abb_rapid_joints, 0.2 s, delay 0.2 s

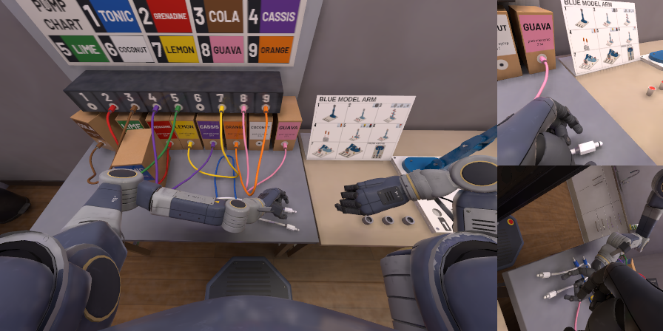R joints 102 50 -71 116 105 -108 -104, 297 -281 992, 41 19 -89, -41 91 1, 26, tips 15 18 124, 15 75 125, 6 44 74, -9 40 65, -21 38 59. L joints 24 55 -118 108 -1 -47 122, 328 -133 859, -15 -62 -77, -97 24 0, 26, tips 15 -18 124, 15 -76 125, 6 -43 74, -10 -40 66, -21 -39 60. Torso joints 599. Base. Head 0 55. Camera 105 -1 1449, 57 0 -82, 0 -100 0
T_ROB_R: MoveAbsJ [101.7,50.0,-70.8,116.3,104.9,-108.1,-104.4], vmax, fine, tool0;
T_ROB_R: g_MoveTo 26.4;
T_ROB_R: Set_thumb [15.2,18.0,124.1];
T_ROB_R: Set_index [15.3,75.2,125.2];
T_ROB_R: Set_middle [6.4,43.7,74.1];
T_ROB_R: Set_ring [-9.5,39.9,65.4];
T_ROB_R: Set_little [-21.1,38.5,59.2];
T_ROB_L: MoveAbsJ [23.7,55.1,-118.3,107.5,-0.7,-46.6,121.5], vmax, fine, tool0;
T_ROB_L: g_MoveTo 26.1;
T_ROB_L: Set_thumb [15.0,-18.3,124.3];
T_ROB_L: Set_index [15.0,-75.5,125.1];
T_ROB_L: Set_middle [6.1,-43.2,74.1];
T_ROB_L: Set_ring [-10.1,-40.2,66.2];
T_ROB_L: Set_little [-21.5,-39.3,60.0];
Set_torso [598.8];
Set_base [0.0,0.0,0.0];
Set_head [0.0,55.0];

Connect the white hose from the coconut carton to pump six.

T_ROB_R: MoveAbsJ [101.8,49.9,-70.8,116.7,104.8,-108.0,-104.0], vmax, fine, tool0;
T_ROB_R: g_MoveTo 26.3;
T_ROB_R: Set_thumb [15.1,17.3,123.9];
T_ROB_R: Set_index [15.4,75.7,125.2];
T_ROB_R: Set_middle [6.4,43.7,74.2];
T_ROB_R: Set_ring [-9.5,39.9,65.6];
T_ROB_R: Set_little [-20.9,38.5,59.3];
T_ROB_L: MoveAbsJ [24.0,54.9,-118.3,107.1,-0.8,-46.2,121.4], vmax, fine, tool0;
T_ROB_L: g_MoveTo 26.4;
T_ROB_L: Set_thumb [15.6,-18.0,124.3];
T_ROB_L: Set_index [15.3,-74.9,125.2];
T_ROB_L: Set_middle [6.1,-43.3,74.2];
T_ROB_L: Set_ring [-10.4,-40.2,65.4];
T_ROB_L: Set_little [-21.2,-39.5,59.1];
Set_base [0.1,-0.1,0.0];
Set_head [0.1,54.9];
